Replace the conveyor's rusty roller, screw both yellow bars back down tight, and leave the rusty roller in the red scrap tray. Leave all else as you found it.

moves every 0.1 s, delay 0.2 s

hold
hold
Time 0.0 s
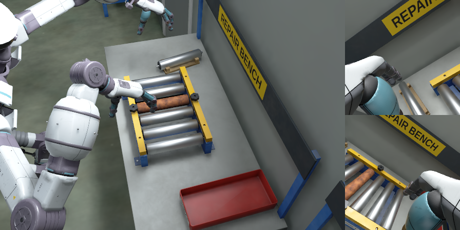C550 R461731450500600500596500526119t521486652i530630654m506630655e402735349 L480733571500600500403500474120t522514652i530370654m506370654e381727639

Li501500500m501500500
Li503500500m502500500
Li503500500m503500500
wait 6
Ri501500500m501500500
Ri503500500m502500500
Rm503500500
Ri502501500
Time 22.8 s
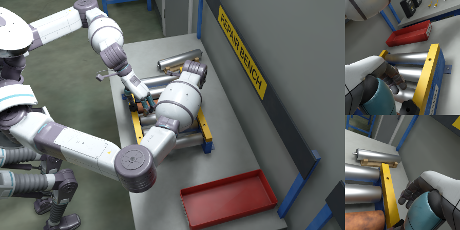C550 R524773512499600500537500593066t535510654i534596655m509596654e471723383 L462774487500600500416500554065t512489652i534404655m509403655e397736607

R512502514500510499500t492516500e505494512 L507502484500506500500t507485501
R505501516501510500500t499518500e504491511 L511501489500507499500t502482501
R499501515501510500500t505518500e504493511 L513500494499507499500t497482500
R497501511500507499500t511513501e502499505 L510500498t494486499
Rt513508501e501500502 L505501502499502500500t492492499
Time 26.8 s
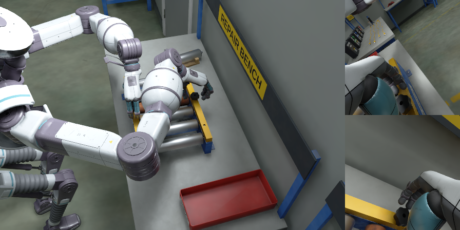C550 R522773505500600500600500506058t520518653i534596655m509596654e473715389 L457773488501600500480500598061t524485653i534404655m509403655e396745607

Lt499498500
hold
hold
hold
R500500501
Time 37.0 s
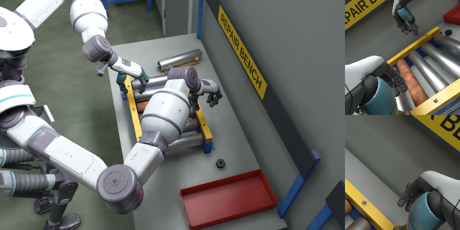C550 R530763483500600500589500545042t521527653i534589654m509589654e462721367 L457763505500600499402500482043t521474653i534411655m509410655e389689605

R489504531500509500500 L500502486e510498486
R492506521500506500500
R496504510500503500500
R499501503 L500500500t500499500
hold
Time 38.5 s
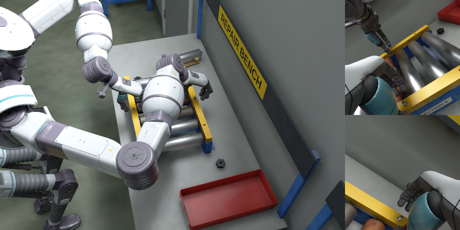C550 R523776505500600500597500523042t521527653i534589654m509589654e472721385 L457776489500600500403500477043t521473653i534411655m509410655e401693592

L500504501
L499501500
hold
hold
hold
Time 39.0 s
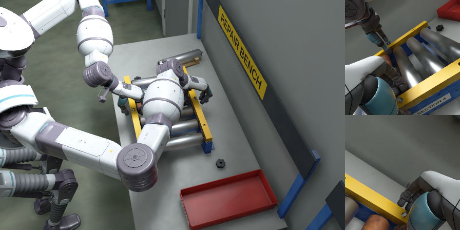C550 R523780505500600500597500523042t521527653i534589654m509589654e472723384 L457780489501600500403501477043t521473653i534411655m509410655e402696592

Ri500499500m500498500 L500501500t500499500i500502500m500502500
R501501500t500504500i500496500m500495500 L500502500t500496500i500505500m500505500
Ri500496500m500495500 Li500505500m500505500
Rt500504500i500495500m500495500 Lt500496500i500506500m500505500
Rt500504500i500496500m500495500 L500501500t500497500i500506500m500505500
Rt500504500i500496500m500495500 Lt500497501i500506500m500505500
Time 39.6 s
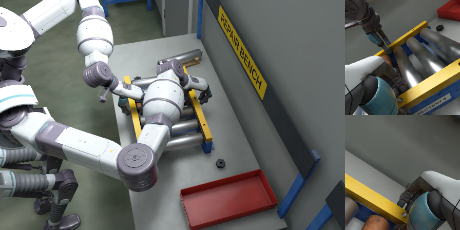C550 R523781505500600500597500523036t521529653i534586654m509585655e472723384 L457780489501600500403501477036t521470653i533414655m509413655e402696592

Rt500504500i500495500m500495500 Lt500497501i500506500m500505500
Rt500504500i500495500m500495500 Lt500496500i500506500m500506500
Rt500499500i500495500m500495500 Lt500494500i500503500m500505500
Ri500495500m500500499 Lt500499499i500501499m500502499
Rt500503499i500499500m500498499 Lt501486496i499508497m499505497
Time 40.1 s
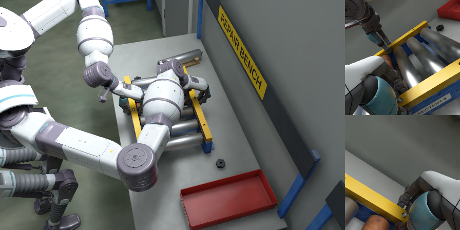C550 R523780505500600500597500523024t521534654i534578655m509578655e472723384 L457780490501600500403501477024t521466654i533422655m509422655e402696592

Rt501517496i499496498m500493497 Lt503472491i498514495m499511495
Rt503530491i498490496m499487495 Lt503470490i498515495m499512495
Rt504538486i498484494m498483492 Lt503474492i498514496m499511496
Ri498484494
R500499500t504535487m499482492 L500499500
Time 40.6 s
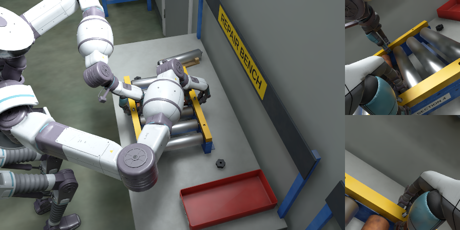C550 R523781505500600500597500524020t521536653i534576654m509576654e472723384 L457781489501600500403500477021t521463653i533423655m509423654e403696592

R500494500 L500494500
R500487500 L500488500
R499478500 L500480500t503471490i498516495m500513495
R499473500 L499475500t503468488i498517494m499514494e493485501
R499475501 L499477500t504465486i498519493m499516493e493484500
R500481500 L500482500
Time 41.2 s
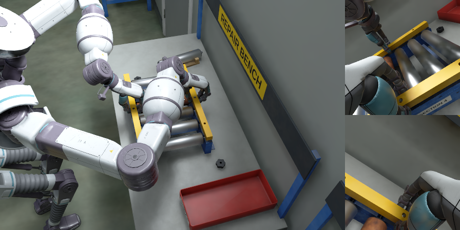C550 R523776505500600500597500523020t521536653i534576654m509576654e472722384 L457776489501600500403500477021t521463653i533423655m509423654e401694593

R500489500 L500490500
hold
hold
hold
hold
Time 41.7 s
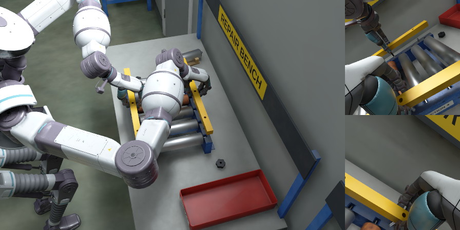C550 R523768505500600500597500523020t521536653i534576654m509576654e472719385 L457768489500600500403500477020t521463653i534424655m509423654e399689593

hold
R500499499
L499499500
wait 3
R510502496 L499495510500502500500
R522506493e500501499 L498491522500503500500
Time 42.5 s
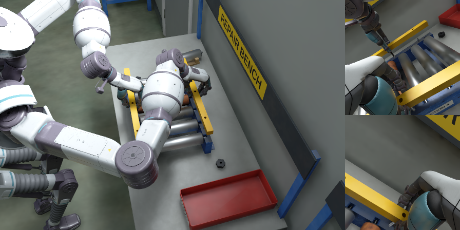C550 R523768505500600500597500523020t521536653i534576654m509576654e472719384 L457768489500600500403500477020t521463653i534423655m509423654e399689593

R532512490e500502500 L497487535500505500500
R538518488e501506501 L495485544500507500500
R539526486e501510500 L495484549500508500500
R537532487500500500500 L495485551500508501500
R530538489 L495487551500508501500e451509541
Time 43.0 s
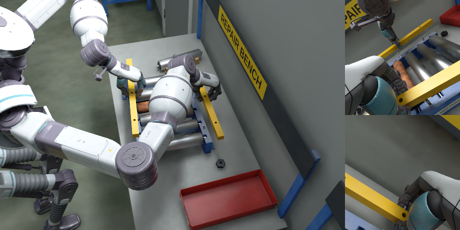C550 R536773501500600500597500523020t521536653i534576654m509576654e472721384 L456763503501600500401501485020t521463653i534423655m509423654e387689606

R522543492 L495489551500508500500e451510536
R513541495 L495490552500508500500t505465487m499516492e450511533
R505535498 L495492552500508500500e451513529
R501525499 L495495552500508500500e451515527
R499516500 L495498552500508500500e454517523
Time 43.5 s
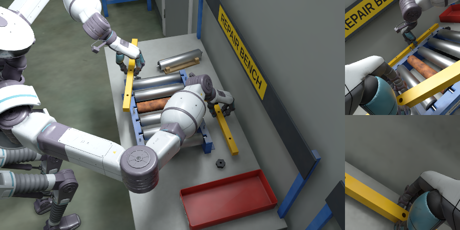C550 R551794496499600500597501524020t521536653i534576654m509576654e473728386 L453757531500600500400500500020t521463653i534424655m510423654e361695628

R500506500 L495503552500508501500e457519520
R499502500 L495508552500508501500e461520516
L496513551500508500500e464521513
L496518548500508500500e467521511
L496526544500507500500e472523509
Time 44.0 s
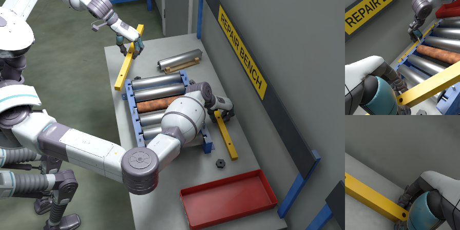C550 R551801496500600500597500524020t521536653i534576654m509576654e473731386 L450758560500600500401500516020t521463653i535424655m510423654e336705640

L497532539500507500500e477522507
L497539532501506500500t506465486i496519492e483522506
L498544526501505500500e488522504
L499548518500505500500e493523503
L500548512500505500500e498522502
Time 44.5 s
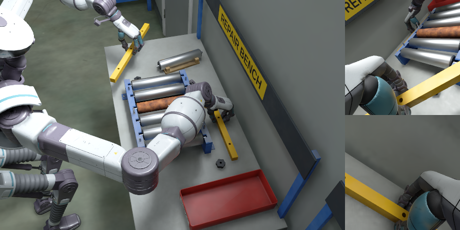C550 R551801496500600500597500524020t521536653i534576654m509576654e473731386 L448774583500600500404500529020t521463653i534424655m510423654e322717644

L500543507500504500500e500518501
L500536503500502500500e503513500
L500526500e503508500
L500516499
L500506499
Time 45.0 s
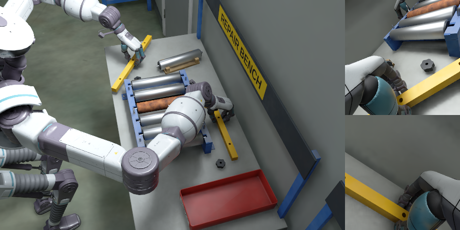C550 R551801496500600500597500524020t521536653i534576654m509576654e473731386 L447798590500600500407500537020t522463653i534423655m510423654e320728645

hold
hold
Rt502518495i498491498m499491497 Lt503482495i499510497m499508497
Rt500501500i500499500m500499500 L500502500t501500500i500501500m500501500
R500501500t500499500i500501500m500501500 Lt500501500i500499500m500499500
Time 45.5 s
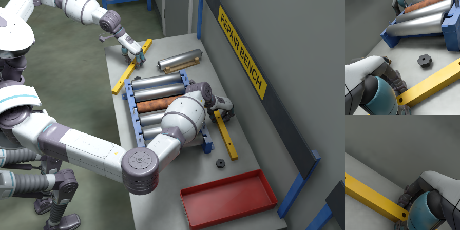C550 R551801496500600500597500524020t521536653i534576654m509576654e473731386 L447802589500600500407500537020t522463653i533423654m510423654e321729645

hold
Rt500500499i500501499m500501499 Lt500500499i500499500m500499500
R500500500t500499500m500501500 L499500500t500501500i500499500
R500491500t500496500i500505500m500505500 L499491500t500504500i500495500m500495500
R500481500t500492500i500510500m500511500 L500480500500501500500t500507500i499490499m500491499
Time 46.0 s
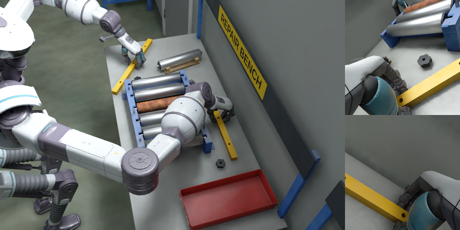C550 R551801496500600500597500523024t522534653i534579654m509579654e473731386 L447802589500600500407500537025t522466653i534421655m510421654e321729645

R499475500500498499500i500508501m500509500 L504472500500503500500i500492500m499492500
R498474500500494499500t500501500i500501500m500501500e497489495 L511472500500506500500t499500500i500499500m499499500e509488499
R494470501500490499500t500500501i500501500m500501500e495486491 L525472501500510500500t499501500i500499500m499499500
R490467502500487499500t500496500i500505500m500504500 L538473502500514500500t500504500i500496500m500496500
R484469503500484500500t500494500i500507500m500506500 L547476501500517500500t500508500i500491500m500491500
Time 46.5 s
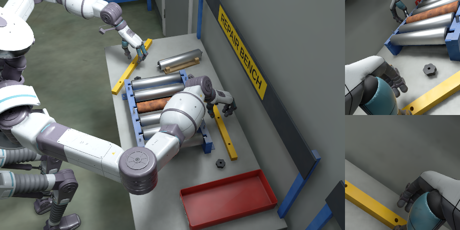C550 R550790496501600500596499529038t522529653i534587654m509587655e472728384 L451790590500600500410500543038t522471653i534414654m509414654e322725645

R480472504501483500500 L551481502500517500500t500510500i500490500m500490500
R477476504501482499500 L553484502500517500500t500510500i500490500m500490500e558503483
R475479504501482499500 L554486502500518500500i500494500e561501478
R475482503501482500500 L554489502501518500500
R475485504501482500500 L554492502501518500500
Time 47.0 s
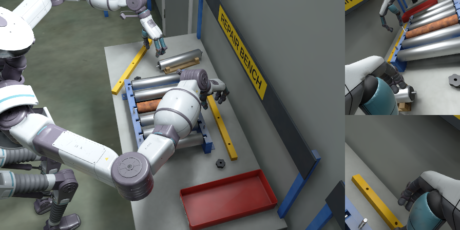C550 R541776498503600501584497555049t521523653i534593654m509593655e469724377 L474779591500600499425500566060t521482653i534402654m509402654e349725639

R474488505501482500500 L551494502501517499500
R473490505502482500500 L546495502501515499500e557500461
R472491505502482500500 L535496502501511499500
R472492504501483501500 L524496502501507500500
R471493505501482501500 L511499502501503500500
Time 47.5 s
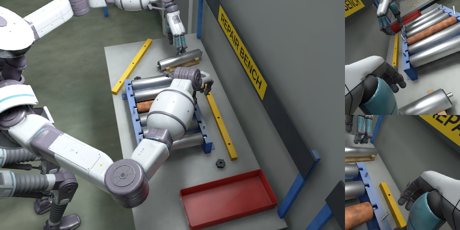C550 R525767500504600504558494581050t521523653i534593654m509593655e465723371 L505774591500600499453501588066t521485653i534399654m509399654e383728621

R472494505502482500500e497498495
R472495505502482500500
R472496505501482501500
R473497505501482501500
R473499505501482501500
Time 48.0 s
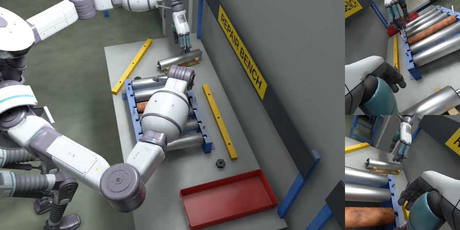C550 R510763503503600508527492596050t521523653i534593654m509593655e462724367 L509774592500600499457500590066t521485653i534399654m509399654e391728613

R472500505501482501500
R472501505501482501500
R473502505502483501500 L500500500
R475504505501484501500
R481506503501487502500e503500505
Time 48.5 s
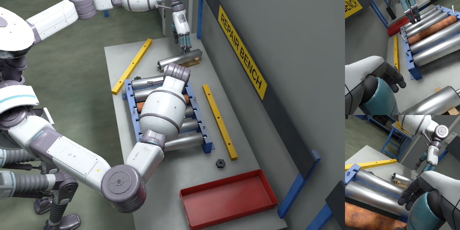C550 R495763505500599510494490599050t521523653i534593654m509593655e463726368 L509774592500600500457500590066t521485653i534399654m509399654e391728614

R487507502500491502500e502499503
R494505501500495501500e501500501
Re501503501
hold
R500500500
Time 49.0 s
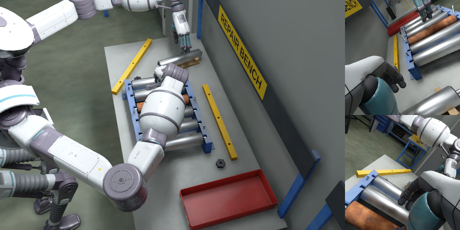C550 R487765506497599512477488596050t521523653i534593654m509593655e464726369 L509774592500600500457500590066t521485653i534399654m509399654e391727613

R499501500 L500501500
R499509501 L499509501501501500500
R500520501500501500500 L499519503
R500530501 L499529504500501500500e498512502
R500537501 L500535503500501499500e498515502
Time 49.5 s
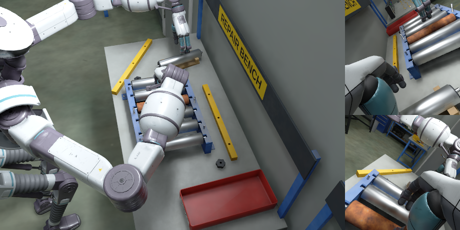C550 R487768507497599511477488597050t521523653i534593654m509593655e464727369 L508776592500600501458499591066t521485653i534399654m509399654e391728613

R500535500 L500535502e500517501
R500529500 L500529501e500515500
R500521499 L499521500500500500500e500511500
R500514500 L500513499e500507500
R499509501m500504501 L500507500e500503500
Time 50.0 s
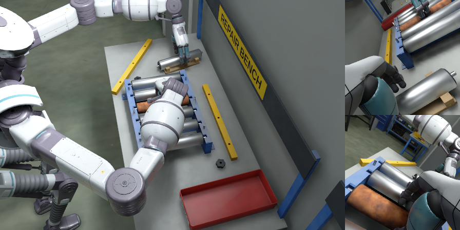C550 R487785507497599512477488597051t521521653i534593654m509591654e464732369 L508793593500600501459500591066t521485653i534399654m509399654e390736614

hold
R500508501m500506501 L501501501
Rm500507501
hold
Rm500508502
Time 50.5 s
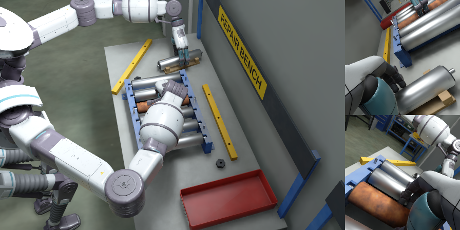C550 R487786507498599513478487597048t521523653i534593654m509589654e463733368 L508795593500600501459500591066t521485653i534399654m509399654e390738614

L502502501
Rt500499500m499509502 L503502502
Rt500498500m499509502
Rm499510502
hold
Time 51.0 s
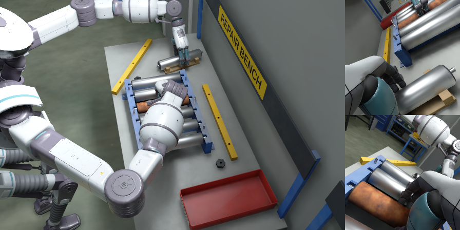C550 R487786506498599513478487597048t521524653i534593654m509590654e463733368 L508796593500600501459500591066t521485653i534399654m509399654e391738614

Rm500510502
Rt501500500i500497500m500504501 L501502501t500495500i500503500m500503500
R500509502i500495500m500502500 Lt500493500i500505500m500505500
Rm500501500 Li500505500
Rt501505500i499499500m500499500 L501502500t500496500i500505500m500505500
Rt502519497i499493499m500494499 Lt500497500i500505500m500505500
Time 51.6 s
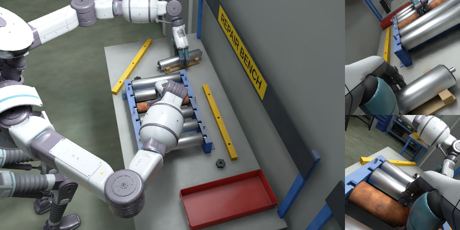C550 R487786507498599513477487597046t521524653i534591654m509590654e463733368 L508796593500600501459500591060t521481653i534402654m509402654e391738613

Rt503532492i498487497m500488497 Lt500497500i500505500m500504500
Rt504538489i498484496m499485495 Lt500497500i500501500m500504500
Lt500497500i500499500m500504500
Lt500496500i500503500m500501500
Rt504536489 Lt501483497i499510499m499508498
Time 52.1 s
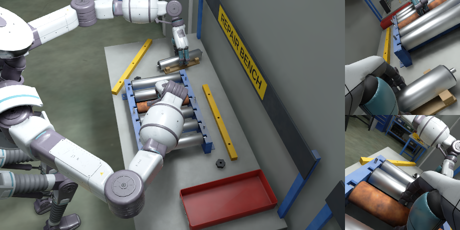C550 R487786506498599513478486596043t521526653i533589654m509589653e463733368 L508796593500600501459500591049t522476653i534408655m509408654e391738613

Lt502470493i499516497m499514496
Lt503466490i498518496m499517494
Lt503465489i498520495m499519494
hold
R500503502
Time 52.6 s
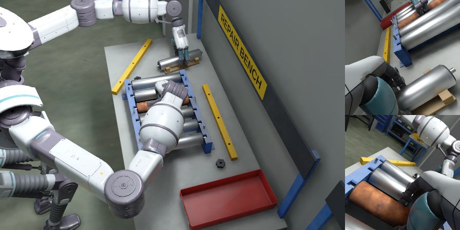C550 R487786506498599513477486596043t521526653i533589654m509589653e463733368 L508796593500600501459500591044t521473653i533409655m509409654e391738614

R500494502
R500479503 L501497501
R500460502e502486503 L500487501
R502449496e499482499 L499474498
R507449483 L497460493499501499500
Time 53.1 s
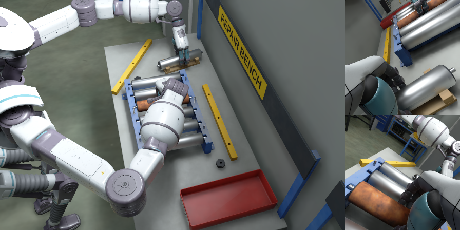C550 R487781507497599512477488597043t521526653i533590654m508589654e463733368 L509796594500600501459499591044t521473653i533409655m508410654e391738614

R514460470 L494455481499502499500
R521473460 L491460467499503500500e495482505
R525485454500499500500 L489470457499503500500e493485506
R526492452 L488477452498503500500e493490505
R526495452e484500481 L487482449497503499500e497494503
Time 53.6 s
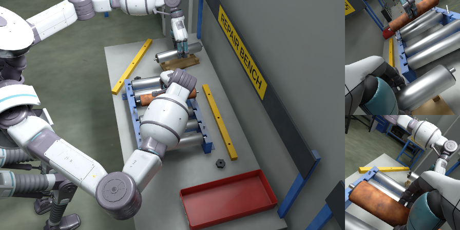C550 R495761493497599512477488597043t521526653i533590654m508590654e459727363 L506777583501600499462501592044t521473653i533410655m508410654e389730615

R525498451e484500483 L487486448497503499500e499496501
R525501451499499500500e486501485 L487489447498504499500e500497499
R526504451e488502487 L486492447498504500500e503499497
R526505452e489502489 L487493447497503500500e504499496
R525507452e491503491 L487495447497503500500e505500495
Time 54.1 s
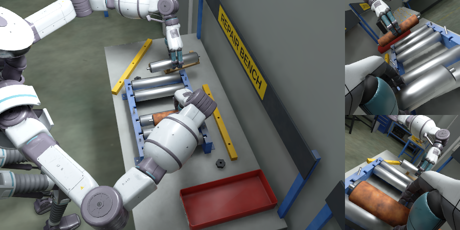C550 R509761467497599512476488596043t521526653i533590654m508590654e450728352 L500770555502600496468504594044t521473653i533410655m508410654e388726616

R525508452500499500500e493502493 L486497447497504499500e508500493
R526508452 L486499447497504499500e509501492
R526508452 L487499448497503500500e512501489
R525510453 L487502449497503500500e513504488
R525510453499499499500 L489504455498503499500e511503489
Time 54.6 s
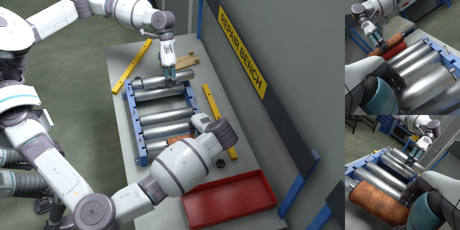C550 R524766440496599513475487596043t521526653i533590654m508590654e445730347 L493769526503600492474509596044t521473653i533410655m508410654e391726613

R524511453 L491506466498502500500e509504491
R525511454 L494504480498501500500e505503495
R525512454 L497502492e502503498
R525512455498499500500t502535489m500484495 Le500501500
R524513455
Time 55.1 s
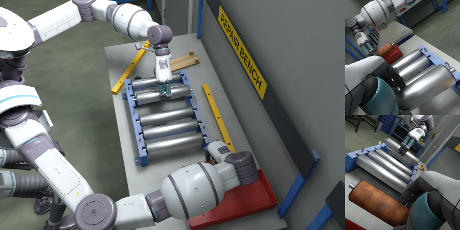C550 R538773414497599513474487596043t521526653i533590654m508590654e446731348 L489772507503599489477511597044t521473653i533410655m508410654e396727608

R521512461
R516509469
R510504481
R504500492
hold
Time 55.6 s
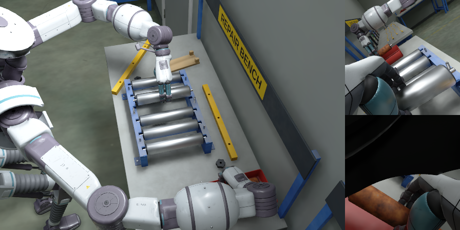C550 R549780395496599513473487595043t521526653i533590654m509590654e453732354 L489772506503599489477512597044t521473653i533410655m508410654e397728608

hold
hold
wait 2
L498497500
R499497500 L497496500
hold
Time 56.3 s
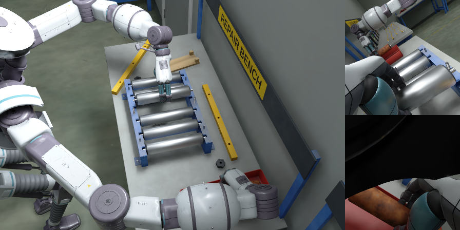C550 R550780392496599511473488596043t521526653i533590654m509590654e454732356 L489772507503599488477512597044t521473653i533410655m508410654e397728608

hold
hold
R500506500501499500500 L499506500500501500500
R501515500 L498514500
R501520501 L499519500e499510501
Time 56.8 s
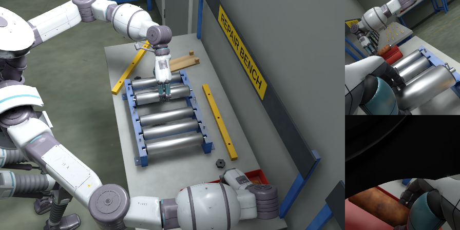C550 R550780392497599511473488596043t521526653i533590654m509590654e454732356 L488772506503599488477512597044t521473653i533410655m508410654e396727608

R500521500 L499519500e499509501
R499520500 L499518500e500510500
R499518499 L499517500e500510500
R499513500 L499514500e500508500
R499510500 L499510500e500506500
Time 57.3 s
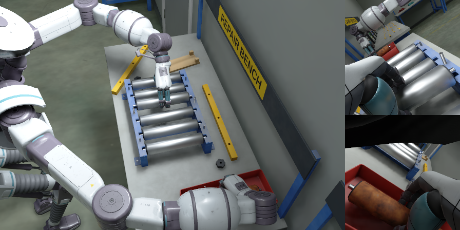C550 R550792393496599512472487595043t521526653i533590654m509590654e455735357 L488783506502599488478512597044t521473653i533410655m508410654e396733608

L499504500e500502500
R500501499 L499502499500501500500e501500499
R500501499
hold
R500503500t503527494i499488498m499487496 L500504499t501472493i499514497m500513496
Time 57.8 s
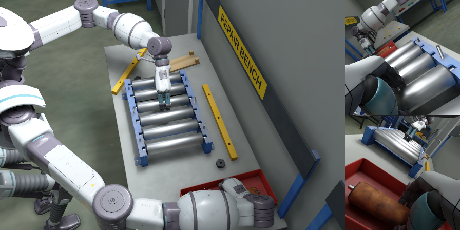C550 R550796393497599512472487595043t521527653i533590654m509590654e455737357 L488787507503599488478513597044t521474653i533410654m508411654e396736609

R500502500t501509499i500496500m500495499 L500503499t500490499i500505500m500504499
Rt500499500i500500499m501500500 Lt500501500i500499500m500499500
Ri500500499m500501500
Ri500501500 Li500499500m500498500
Rt500500499m500501500 Lt500501500i500499500
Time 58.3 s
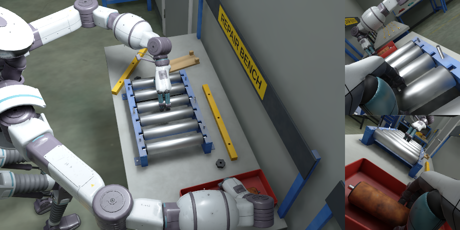C550 R550796393497599512472487595046t521525653i533591654m509591654e455737357 L488787506503599488478513597046t521476654i533409655m508411655e396736608

R501499500t500497500i500502500m500502500 L500501500t500503500i500497500m500495500
R501489500t500494500i500505500m500505500e500493500 L499492500t500504499m500494500
R500479500 L499482500i500499500m500494500
R499477503500502500500t501498500i500502500m500501500 L498476503501498500500i500501500
R499481507500504500500t501503500i500498500m500498500 L495476508501496500500t500497500i500502500m501502500e492482508
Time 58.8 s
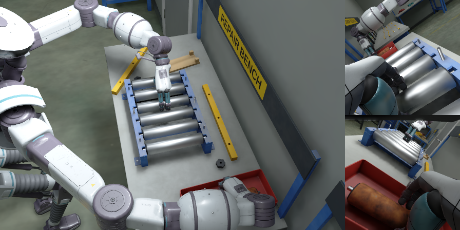C550 R551794393496599512472487595055t521521653i533596654m509596654e455736357 L488784506503599488479513597053t521479653i533406655m508406655e396735609

R500485517499508500500t500506500i500495500m500495500 L490479520501493500500t500494501i500504500m501505500e481480518
R500487528499513499500m500495500 L485484532501489501500m501505500e473481525
R500488536499516499500t500504500i500495500m500495500 L480491541501486501500t500498500m500501500e462484532
R500489540499518500500i500499500m500499500 L477496545502485501500t501489498i500506499m500505499e458485532
R500491543500519500500t501513498i500494499m500495498 L477498547502485501500t500498500i500501500m500501500e456485530
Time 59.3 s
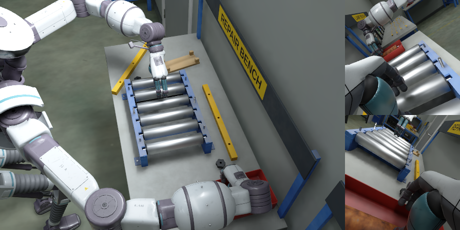C550 R550786400498599511484489598048t521524653i533593654m509593654e451733353 L484774515504599490468511594046t521475653i533410655m509409654e389726616

R500494543500519499500t500501500i500498500m500499500 L477503547501485502500t500501500i500499500e455490528
R500495543500519499500t500503500i500497500m500497500 L478504546501485501500e455491525
R500495543500519500500t499495501i500501500m500501501 L478505547502484501500
R500496543499519500500 L477506547502484502500
R500496544499519500500 L478507546502485502500e457496517
